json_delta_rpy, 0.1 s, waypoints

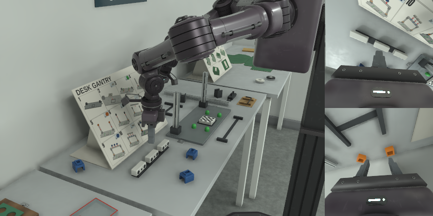R 641 -108 863, 47 -4 -88, 21 98 7, 56. L 396 327 873, 0 -1 -100, 34 -94 0, 0. Base. Camera -75 1174 1399, 42 -82 -39, -89 -46 2

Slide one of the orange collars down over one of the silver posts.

{"right": {"position": {"x": 40.6, "y": 41.7, "z": -25.3}, "rotation": {"roll": -6.4, "pitch": -13.2, "yaw": 13.4}}, "left": {"position": {"x": 0.3, "y": -0.4, "z": 0.0}, "rotation": {"roll": 0.0, "pitch": -0.1, "yaw": -0.3}}, "base": {"forward": 0.1, "left": -0.1, "turn_left": 0.0}}
